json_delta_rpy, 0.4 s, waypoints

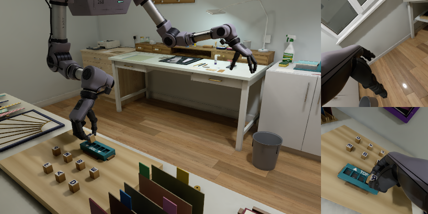R 324 -389 93, 15 11 -98, -3 -99 -12, 17, tips 15 29 124, 22 61 126, 5 61 125, -12 43 56, -28 40 51. L 592 425 208, 0 0 -100, -100 0 0, 96, tips 15 12 123, 26 -105 124, 5 -106 125, -16 -106 122, -40 -102 103. Base. Camera 1030 -847 530, -57 72 -38, 79 61 -3

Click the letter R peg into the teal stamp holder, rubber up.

{"right": {"position": {"x": 0.0, "y": -0.4, "z": -11.4}, "rotation": {"roll": -0.4, "pitch": -0.3, "yaw": 0.0}, "grip": 0.02, "thumb": {"thumb_x": 4.0, "thumb_y": 28.2, "thumb_z": -11.0}, "index": {"index_x": -1.0, "index_y": -15.3, "index_z": -5.8}, "middle": {"middle_x": 0.0, "middle_y": -12.2, "middle_z": -5.0}, "ring": {"ring_x": 0.1, "ring_y": 0.2, "ring_z": 0.1}, "little": {"little_x": 0.0, "little_y": 1.0, "little_z": 0.0}}, "left": {"position": {"x": 0.3, "y": -0.2, "z": 0.1}}}
